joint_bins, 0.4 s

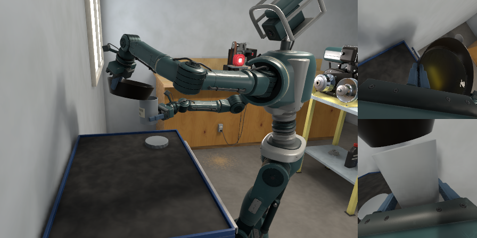R joints 43 -11 -49 57 -98 21 -58, 566 246 74, 43 90 -12, 90 -43 1, 89. L joints 104 65 -87 80 -91 73 17, 589 423 248, 53 -8 -84, -1 -100 9, 3. Torso joints 490. Camera -179 1167 483, 49 -80 -34, -85 -53 3

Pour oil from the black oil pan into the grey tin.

128 128 128 128 128 128 128 172 131 129 127 135 119 129 134 0 128
